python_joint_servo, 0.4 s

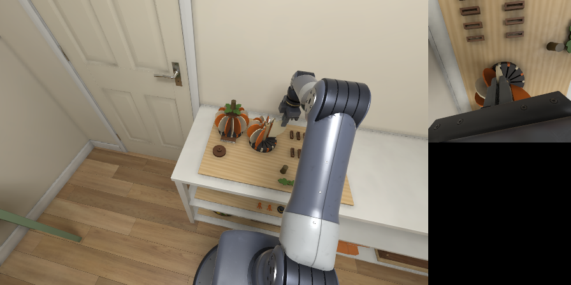R joints 2 59 51 1 70 -103, 665 -15 975, 0 1 -100, -98 -20 -1, 3. Torso joints 570. Base. Camera 15 170 1588, 60 14 -79, 22 -97 0
arm.servo_j([0.030, 1.026, 0.886, 0.014, 1.224, -1.806])
arm.gripper.move(0.003)
torso.move(0.570)
base.move(0.000, 0.000, 0.000)

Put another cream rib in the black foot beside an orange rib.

arm.servo_j([0.029, 1.037, 0.893, 0.013, 1.206, -1.805])
arm.gripper.move(0.000)
